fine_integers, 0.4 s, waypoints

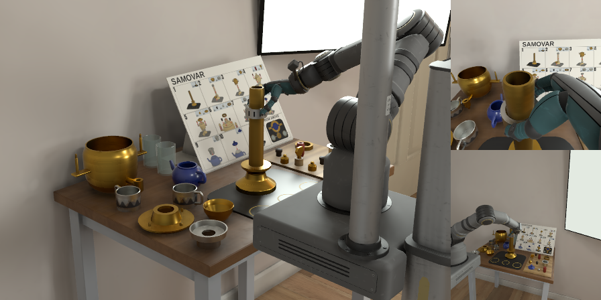R 492 -200 232, 25 68 -69, 94 -34 0, 50, tips 13 8 105, 20 71 106, 6 71 105. Base. Camera -587 1065 730, 64 -68 -35, -73 -68 -1
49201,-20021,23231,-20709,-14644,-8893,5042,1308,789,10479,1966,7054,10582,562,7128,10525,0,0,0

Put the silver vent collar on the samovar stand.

49202,-20023,14072,-20732,-14639,-8900,3570,1471,3513,9970,1866,5759,10484,533,5629,10226,1,5,0
